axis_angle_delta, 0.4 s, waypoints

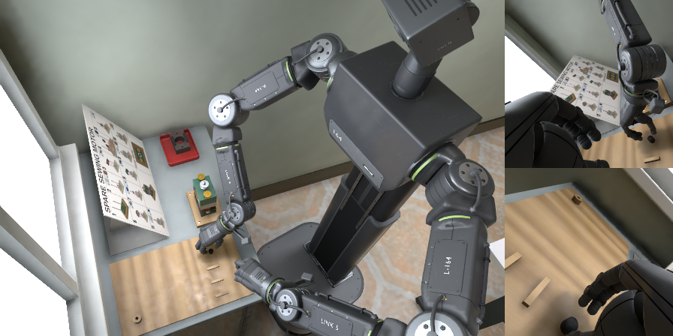R 454 -119 43, 0 0 -100, 98 -19 0, 26, tips 13 20 105, 20 58 105, 5 59 105, -8 34 56, -18 33 50. L 443 64 256, 7 -28 -96, -24 92 -29, 19, tips 13 -23 105, 20 -55 106, 6 -55 105, -8 -34 55, -18 -33 50. Base. Camera 661 303 1220, -34 -44 -83, -85 52 8

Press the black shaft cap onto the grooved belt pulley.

right position: -0.1 0.0 -2.1; gripper: 1.4; thumb: 0.0 0.7 0.0; index: 0.0 -0.8 0.0; middle: 0.0 -0.8 0.0; ring: 0.0 0.0 -0.1; little: 0.0 -0.1 -0.1
left position: 0.0 0.0 0.0; gripper: 2.0; thumb: 0.0 0.1 0.0; index: 0.0 0.0 0.0; middle: 0.0 0.0 0.0; little: 0.0 0.0 0.0
base: 0.0 0.0 0.0
